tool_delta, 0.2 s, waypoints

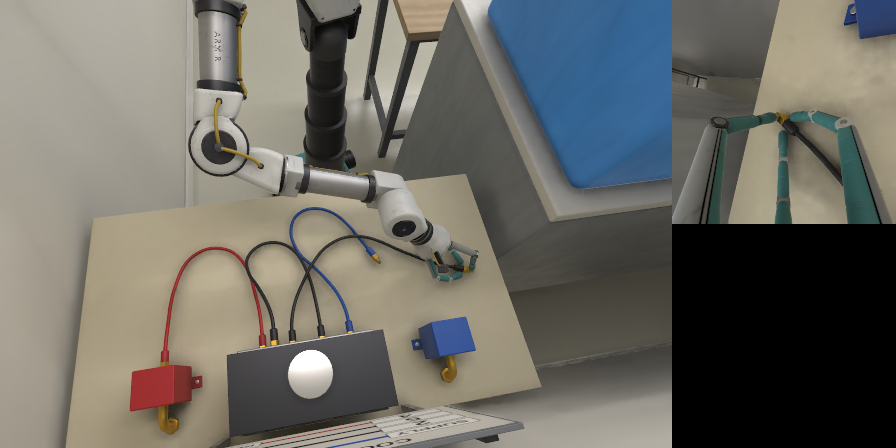R 358 841 257, 69 71 -15, -69 71 15, 25, tips 0 -20 200, 17 8 199, -17 8 199. Base. Camera 1716, 4 91 40, 100 -5 0

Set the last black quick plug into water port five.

R500503503500500500501t500501500i499501501m501501501 B500500500
